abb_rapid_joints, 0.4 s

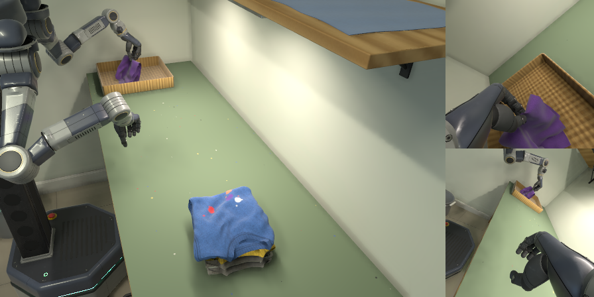R joints 92 49 -88 112 -90 85 119, 342 -218 889, 3 10 -99, 21 97 11, 36, tips 14 21 124, 21 73 126, 4 73 125, -12 73 121, -28 75 109. L joints 78 54 -49 76 50 -85 -19, 450 541 902, -16 -1 -99, -98 -9 16, 0, tips 13 -37 125, 17 -52 126, 5 -51 126, -13 -47 122, -28 -49 109. Torso joints 567. Base. Camera 336 -1324 1563, 26 79 -56, 95 -30 1
T_ROB_R: MoveAbsJ [92.0,49.1,-87.8,111.8,-90.2,84.8,119.1], vmax, fine, tool0;
T_ROB_R: g_MoveTo 36.4;
T_ROB_R: Set_thumb [14.4,21.2,123.8];
T_ROB_R: Set_index [20.9,72.6,125.6];
T_ROB_R: Set_middle [3.8,72.6,125.4];
T_ROB_R: Set_ring [-12.2,73.3,121.4];
T_ROB_R: Set_little [-27.5,74.8,109.4];
T_ROB_L: MoveAbsJ [77.7,53.8,-49.2,76.2,50.2,-85.1,-18.7], vmax, fine, tool0;
T_ROB_L: g_MoveTo 0.0;
T_ROB_L: Set_thumb [13.2,-36.7,125.0];
T_ROB_L: Set_index [17.4,-51.7,125.8];
T_ROB_L: Set_middle [4.8,-50.9,125.8];
T_ROB_L: Set_ring [-12.6,-47.4,121.9];
T_ROB_L: Set_little [-27.8,-49.0,109.1];
Set_torso [567.1];
Set_base [0.0,0.0,0.0];

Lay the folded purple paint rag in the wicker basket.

T_ROB_R: MoveAbsJ [92.0,49.0,-87.9,111.8,-90.3,84.8,119.0], vmax, fine, tool0;
T_ROB_R: Set_thumb [14.6,21.2,123.9];
T_ROB_R: Set_index [20.7,73.1,125.4];
T_ROB_R: Set_middle [3.6,72.4,125.6];
T_ROB_R: Set_ring [-12.6,73.8,121.8];
T_ROB_R: Set_little [-27.0,75.1,109.2];
T_ROB_L: MoveAbsJ [74.2,56.4,-50.7,70.5,50.7,-82.9,-17.8], vmax, fine, tool0;
T_ROB_L: Set_thumb [17.0,-60.5,116.1];
T_ROB_L: Set_index [19.3,-36.9,119.8];
T_ROB_L: Set_middle [4.9,-44.0,122.1];
T_ROB_L: Set_ring [-12.6,-47.9,121.8];
T_ROB_L: Set_little [-27.6,-49.2,109.1];
Set_base [0.0,-0.1,0.0];
